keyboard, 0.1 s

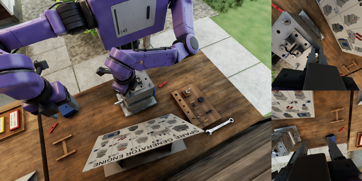R -251 414 145, 0 100 0, -91 0 -42, 60. L -58 519 256, 0 100 0, -45 0 -89, 12. Base. Camera 1539, -3 89 46, 100 4 0

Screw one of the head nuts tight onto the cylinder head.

L> z15
